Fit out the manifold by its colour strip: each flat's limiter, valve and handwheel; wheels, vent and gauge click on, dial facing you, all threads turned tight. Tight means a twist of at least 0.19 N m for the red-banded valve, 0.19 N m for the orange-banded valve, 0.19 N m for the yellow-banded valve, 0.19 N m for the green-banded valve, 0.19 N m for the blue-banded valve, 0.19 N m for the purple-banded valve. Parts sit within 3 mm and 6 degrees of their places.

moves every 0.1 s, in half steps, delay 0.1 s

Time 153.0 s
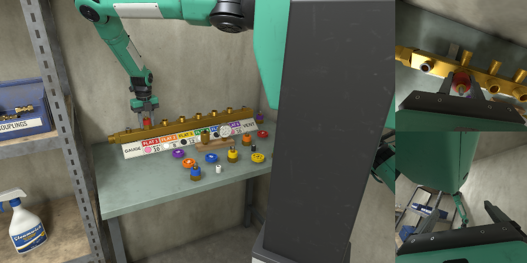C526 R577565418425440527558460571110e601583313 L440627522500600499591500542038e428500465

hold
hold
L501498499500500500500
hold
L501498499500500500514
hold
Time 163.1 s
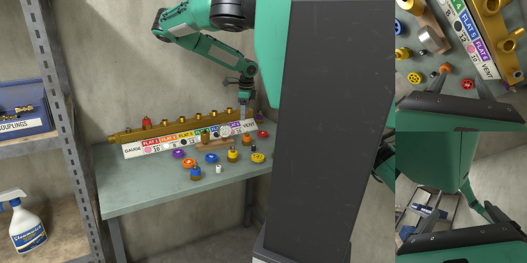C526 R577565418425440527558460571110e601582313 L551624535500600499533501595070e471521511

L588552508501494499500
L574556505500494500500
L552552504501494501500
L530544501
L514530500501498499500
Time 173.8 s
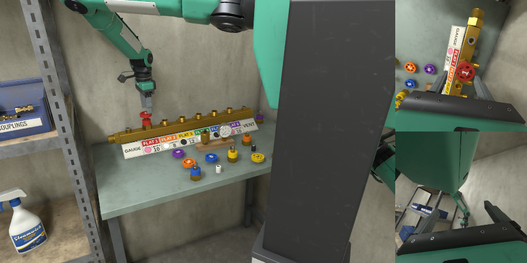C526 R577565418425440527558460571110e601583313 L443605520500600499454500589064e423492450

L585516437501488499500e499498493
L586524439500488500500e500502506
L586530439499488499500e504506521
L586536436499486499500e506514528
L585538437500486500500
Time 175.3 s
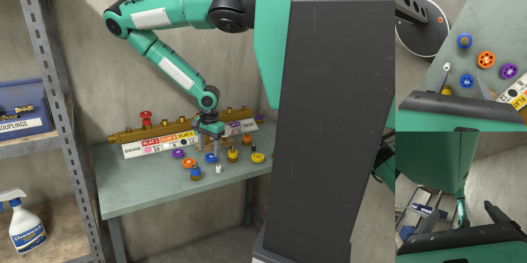C526 R577565418425440527558460571110e601583313 L507633472499600499426500568064e441515486

L531530474
L516520484499496499500
L507508493
hold
hold
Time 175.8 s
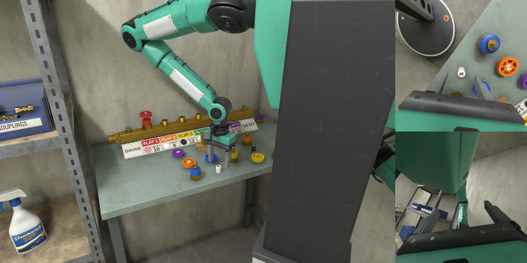C526 R577565418425440527558460571110e601583313 L515640467500600499423501563064e449525493

L500500497501500499478
L499512499
L497524500501500501500
L499524499
L500516497
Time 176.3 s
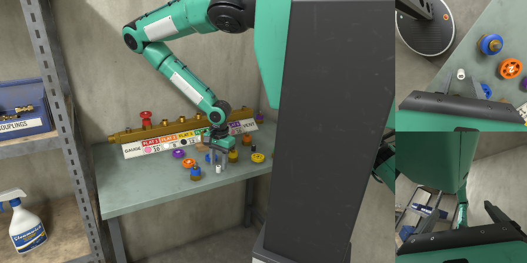C526 R577565418425440527558460571110e601583313 L515644467500600500423500563042e450527493

hold
L501500499
hold
hold
L501498499500500500473
hold
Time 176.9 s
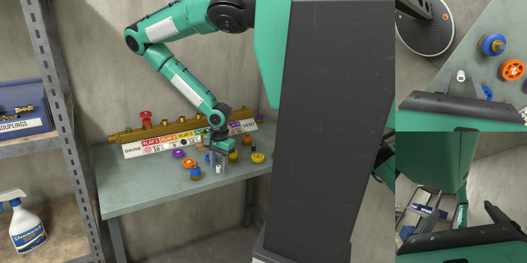C526 R577565418425440527558460571110e601583313 L514646467500600500423500563042e451528493

hold
hold
L500490497
L497472500500500500496
L486458514500496500500
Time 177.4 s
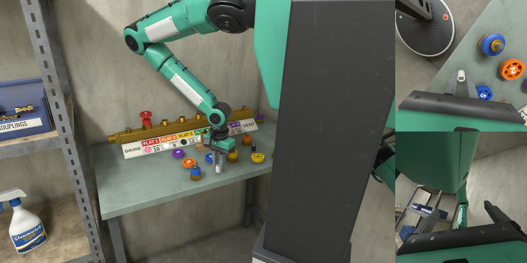C526 R577565418425440527558460571110e601583313 L514644467500600499423500563019e451528493

L469454534500490500500
L451452553500486500500
L441452562500484500500
L438454568500482500500
L435456571500482500500
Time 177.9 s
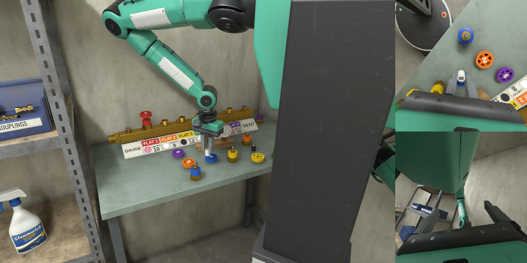C526 R577565418425440527558460571110e601583313 L503632480500600499416501554019e439513484

L435458571501482501500
L435460571501482501500
L437462572500484500500
L435464574500484500500e479478459
L435466574501482501500e483486463
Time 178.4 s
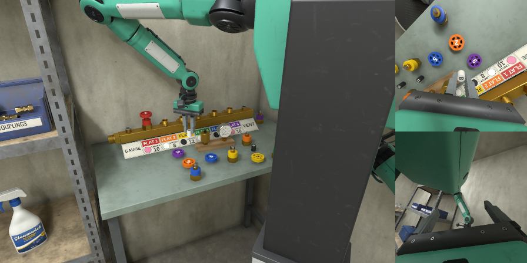C526 R577565418425440527558460571110e601583313 L485621500500600499408501540019e430500469

L434466572501482501500
L432468574501482501500
L434472575500482500500
L438480571500484500500
L446488560501486501500
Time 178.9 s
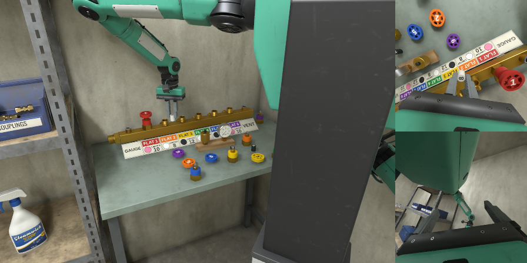C526 R577565418425440527558460571110e601583313 L467614521501600499403501524019e427498463

L458498545501490501500
L473508530501492501500
L487512516
L496506504
hold
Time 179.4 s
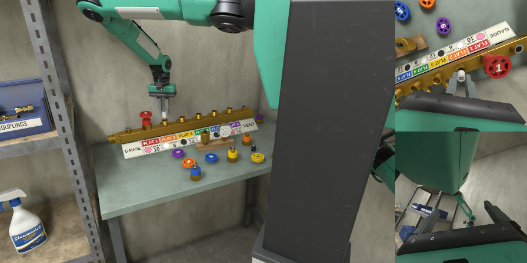C526 R577565418425440527558460571110e601583313 L459615530500600499401500517019e428499466

hold
hold
hold
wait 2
L501506499
L503516500
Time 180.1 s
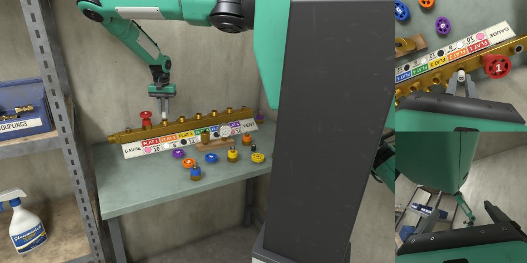C526 R577565418425440527558460571110e601583313 L459615530500600500401500517019e428499466

L503524500
L500524500
L499518499
L503514497
L503506497
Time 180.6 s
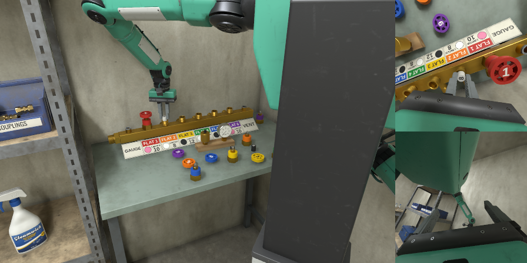C526 R577565418425440527558460571110e601583313 L459621531500600499401500517019e430501470

hold
L500498497
hold
L500498497500500500540
L501498499500500500540
L501498499500500500535
hold
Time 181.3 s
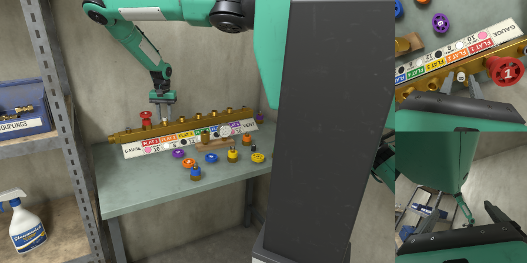C526 R577565418425440527558460571110e601583313 L459622530500600499401500517046e430501471

L500494497
L503478497
L510462496500502500500
L535458493500506500500
L564460490500510500500
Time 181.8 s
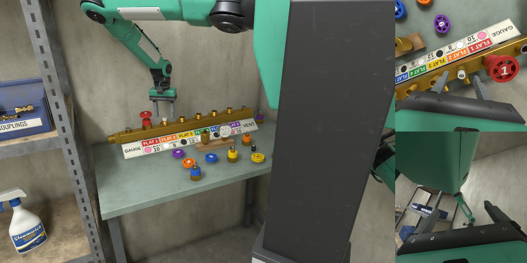C526 R577565418425440527558460571110e601583313 L460618530500600499402500517060e429500469

L588468488500514500500
L599478488500516500500
L605486488500516500500
L606490487500516500500
L606494487499516499500
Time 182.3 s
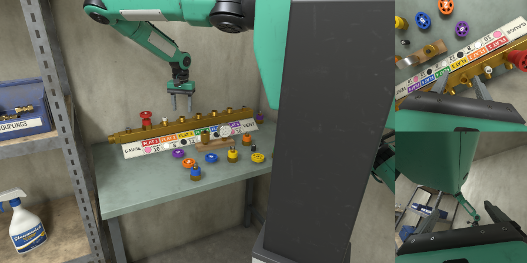C526 R577565418425440527558460571110e601583313 L482611528500600500405500530060e431502472

L606498487499516499500
L605502485500516500500e537524559
L605504485500516500500
L605506488501516499500
L603514484500516500500
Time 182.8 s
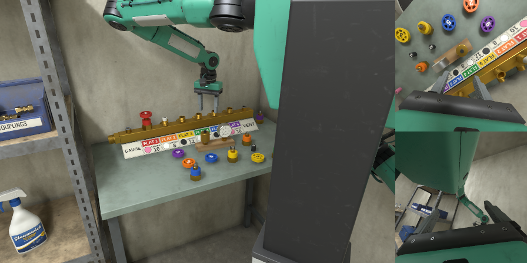C526 R577565418425440527558460571110e601582313 L510611525500600499410500544060e441508486

L605518485500516500500
L600522487500514500500e567530561
L596532486500514500500e574530559
L590538488501516499500
L572544490501514499500
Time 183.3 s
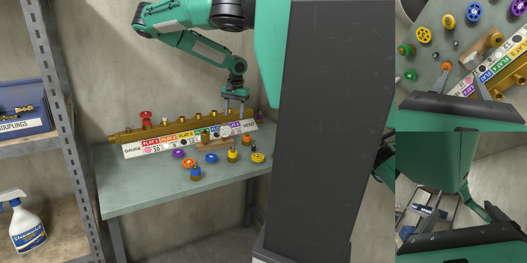C526 R577565418425440527558460571110e601582313 L537618521499600499417500556060e459517503

L551548491500512500500
L528544494500508500500
L514534497501506499500
L506516497
L501504496
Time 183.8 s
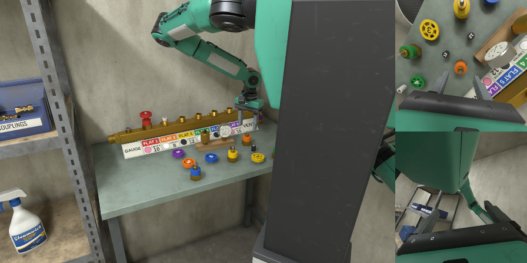C526 R577565418425440527558460571110e601582313 L550630520500600499423500564060e471526510

L500498497500500500500
hold
L500502497
L499528496
L497556494
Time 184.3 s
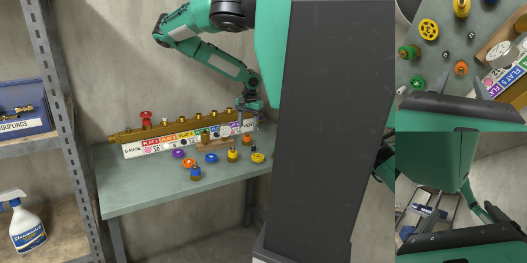C526 R577565418425440527558460571110e601582313 L550630520500600499424500565060e472526510

L499564496
L500558497e524526504
L500542497
L501528499
L500514497
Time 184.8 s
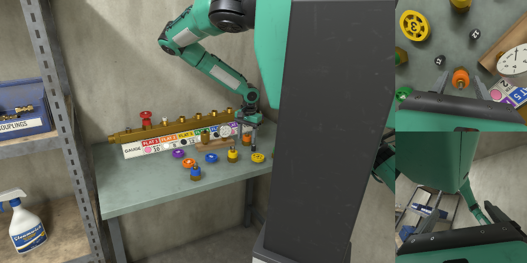C526 R577565418425440527558460571110e601583313 L549646519500600499424500565060e477533510

hold
hold
hold
L501498499500500500469
hold
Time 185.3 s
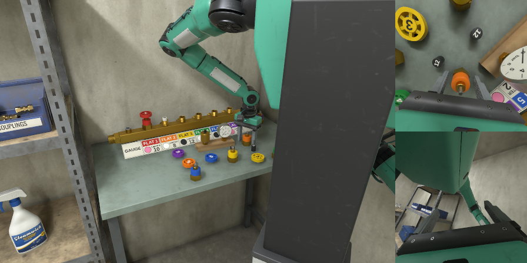C526 R577565418425440527558460571110e600582313 L549648519500600499424500565060e477534510

hold
hold
L501496496
hold
L500486497
L500468497500496500500
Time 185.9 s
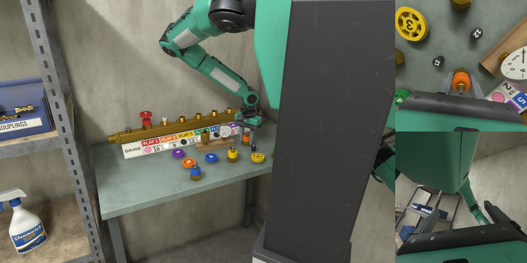C526 R577565418425440527558460571110e600582313 L549648519500600499424500565038e478534510

L499444499500488500500
L496420499500476500500
L489406500500468500500
L480404500500464500500e456452487
L470404502500464500500
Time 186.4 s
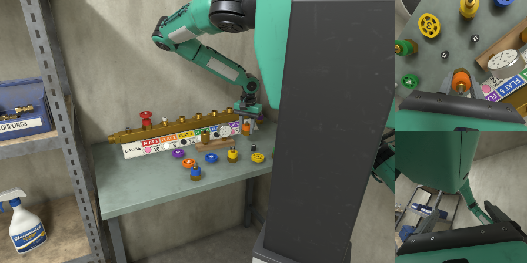C526 R577565418425440527558460571110e601582313 L548632520500600499414501552038e470527508

L459408502500464500500
L446416503500462500500
L434428504499462501500
L424438506499464501500
L415450506500464500500
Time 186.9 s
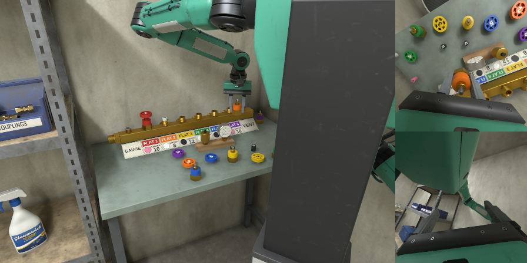C526 R577565418425440527558460571110e601582313 L535609521500600499402500519038e454515499

L411462507500462500500
L407472509501462501500
L404484509501464501500
L402492507500464500500
L401498509500464500500
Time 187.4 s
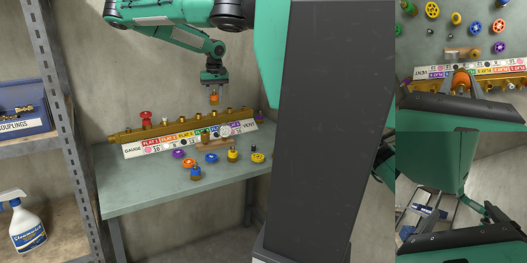C526 R577565418425440527558460571110e601582313 L511600524500600499401500484038e438506482

L404504509501464501500
L404510509500462503500
L404516509499462501500
L404520509500462500500e481490465
L407526506501464501500e486494472
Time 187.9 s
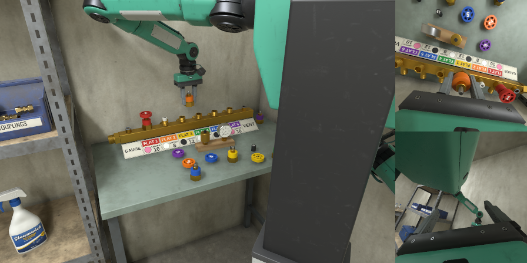C526 R577565418425440527558460571110e601583313 L484603527500600499413499451038e430500469

L412528506501466501500e490494479
L424528506500468500500
L439528504500474500500
L459526504501480501500
L477518500501488501500
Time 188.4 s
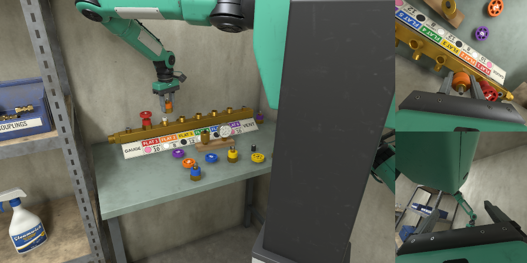C526 R577565418425440527558460571110e601583313 L462611530500600499432499427038e428499465

L493504499
hold
L501496499500500500500
hold
hold
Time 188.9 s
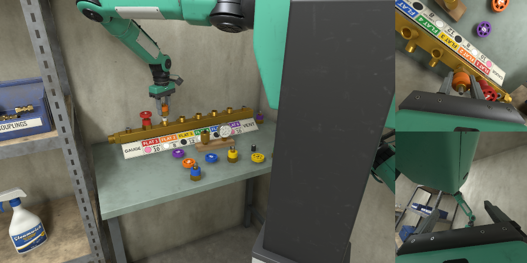C526 R577565418425440527558460571110e601583313 L459614530500600499436499423038e428499466

L503512497
L501528499
L501528499
L501520499
L503514497
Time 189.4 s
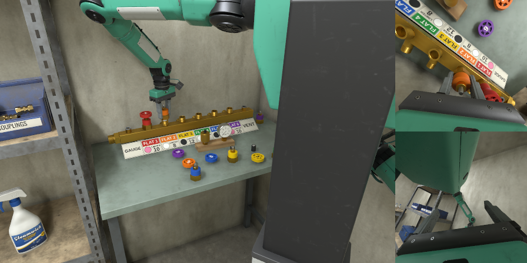C526 R577565418425440527558460571110e601583313 L459619530500600499436499423038e430500469

L503510497
L500504497
hold
hold
hold
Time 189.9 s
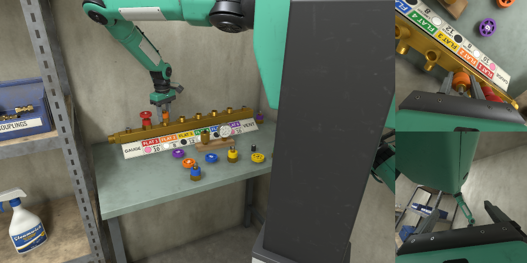C526 R577565418425440527558460571110e601583313 L459622530500600499436499423038e431501471

L501506499
L501514499
L501514499
L503508497500508500500
L501502499500544500500
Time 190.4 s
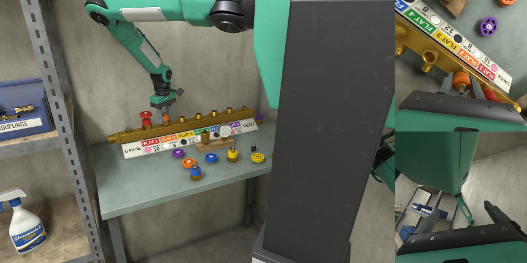C526 R577565418425440527558460571110e601583313 L459625530500600499435499424038e431502473

L501502499500584500500
L501502499500606500500
L501502499500610500500
L501502499500610500500
L501502499500610500500
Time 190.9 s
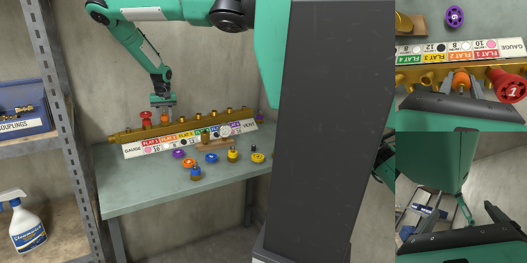C526 R577565418425440527558460571110e601583313 L459625530500600499400500495038e432502473

L501502499500610500500
L501502499500610500500
L501502499500610500500
L501502499500610500500
L501502499500608500500
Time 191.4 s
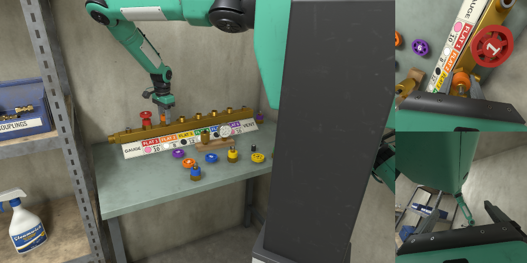C526 R577565418425440527558460571110e601583313 L459626530500600500443500582038e432502473

L501502499500610500500
L501502499500610500500
L501502499500610500500
L501502499499610501500
L501502499499612501500
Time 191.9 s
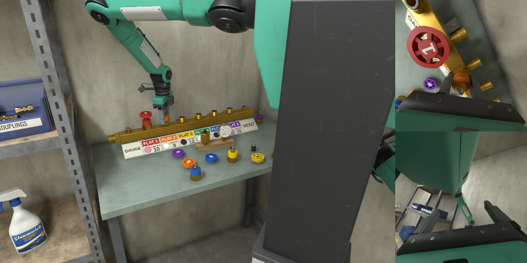C526 R577565418425440527558460571110e601583313 L459626530500600500530500596038e432502473

L501502499499610501500
L501502499499610501500
L501502499499610501500
Re501500499 L501502499500602500500e499508499
L501502499500566500500
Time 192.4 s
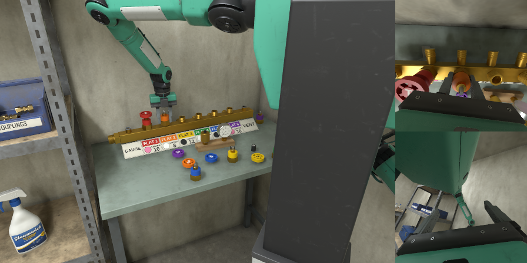C526 R577565418425440527558460571110e601583313 L459626530500600499599500516038e432502473

hold
hold
L501502499500502500500
hold
hold
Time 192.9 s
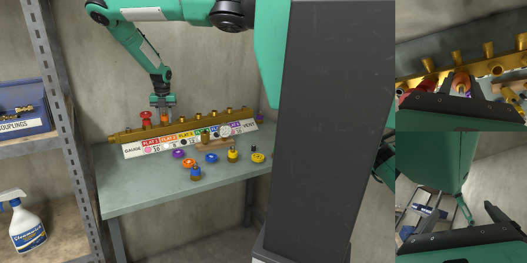C526 R577565418425440527558460571110e601583313 L459626530500600499600500496038e432503473

L501498499
hold
hold
hold
L501496499
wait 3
L501496499500500500514
L501498499
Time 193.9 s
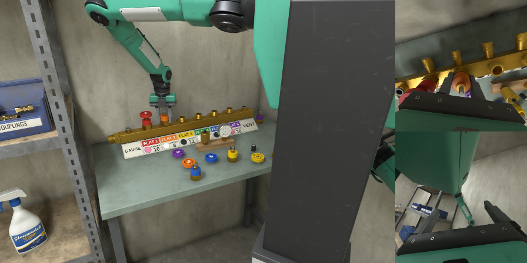C526 R577565418425440527558460571110e601583313 L459626530500600499600500496038e431502473

hold
L501500496500472500500
L500502497499428501500
L501502499499402501500
L501500499501394501500
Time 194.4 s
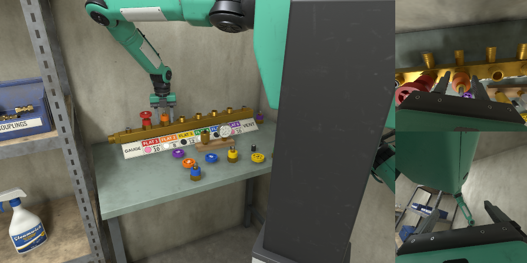C526 R577565418425440527558460571110e601583313 L459626530500600499598500521052e432503473

L501498499501392501500
L501498496500392500500
L501496499500392500500
L501496499500392500500
L500498497500392500500
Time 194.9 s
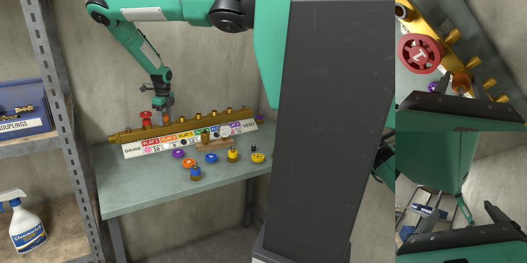C526 R577565418425440527558460571110e601583313 L459626530500600499535501594052e432503473

L500498497501392501500
L501498499501392501500
L503498497500392500500
L501498496500392500500
L500498497500392500500
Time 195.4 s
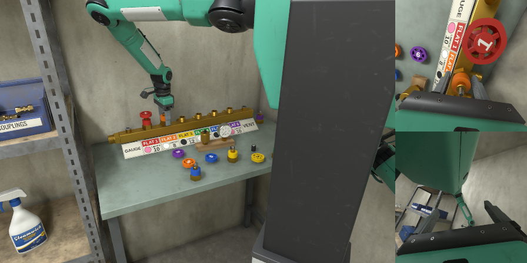C526 R577565418425440527558460571110e601583313 L459626530500600499448500585052e432502474

L501496499500394500500
L501496499500392500500
L500498497500392500500
L500498497500392500500
L501498499500394500500
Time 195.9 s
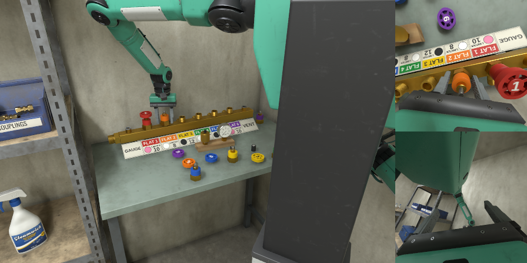C526 R577565418425440527558460571110e601583313 L459626530500600499400500491052e432502474

L501498499501392501500
L503498497501392501500
Re497500500 L503496497500392500500e497506494
L500496497500392500500
L501496499501384499500
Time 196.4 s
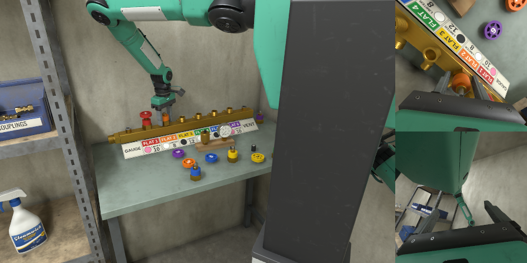C526 R577565418425440527558460571110e601583313 L459626530500600499450499413052e432503474

L500498497500388500500
L500498497500392500500
L501498499501418501500
L501498496501462501500
L503498497500492500500
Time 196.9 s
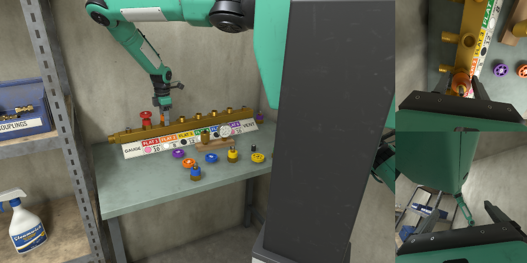C526 R577565418425440527558460571110e601583313 L459626530500600499544499410052e432503473

hold
L501498499500502500476
hold
hold
hold
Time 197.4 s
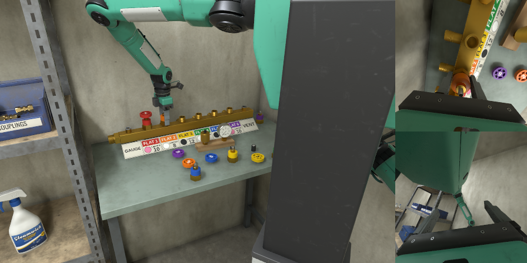C526 R577565418425440527558460571110e601583313 L459626530500600499547499412038e432503473

hold
L501496499500528500500
L501496499500570500500
L501496499500598500500
L501496499500608500500
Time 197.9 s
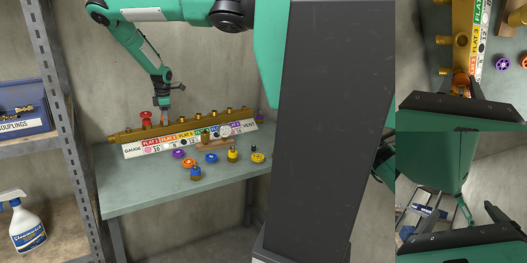C526 R577565418425440527558460571110e601583313 L459626530500600499515499401038e432503473

L501496499500610500500
L501496499500608500500
L501498499500608500500
L501498499500608500500
L501498499500608500500
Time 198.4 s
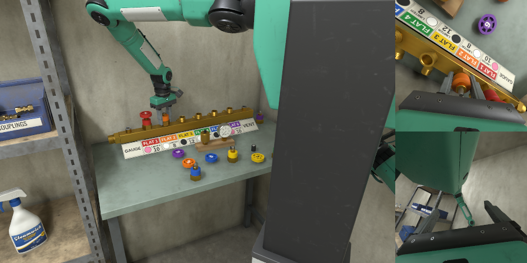C526 R577565418425440527558460571110e601583313 L459627530500600500424500435038e432503473

L501498499500608500500
L501498499500608500500
L501498499500608500500
L501498499500608500500
L501498499499608501500
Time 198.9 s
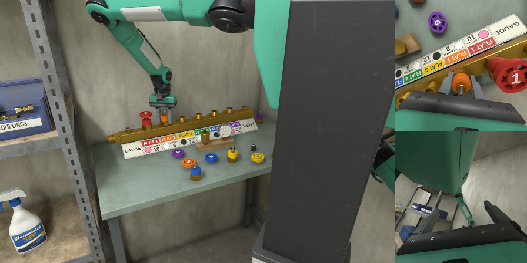C526 R577565418425440527558460571110e601583313 L459627530500600500404500529038e432502474

L501498499499608501500
L501496499499608501500
L501496499499608501500
L501496499499608501500
L501498499499608501500
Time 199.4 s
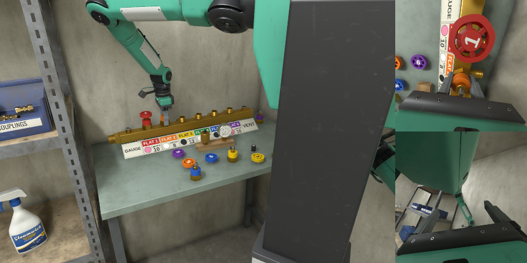C526 R577565418425440527558460571110e601583313 L459627530500600500474501597038e432502474

L501498499499608501500
L501498499499608501500
L501498499500608500500
Re500500500 L501498499500608500500e499506496
L501498499500608500500
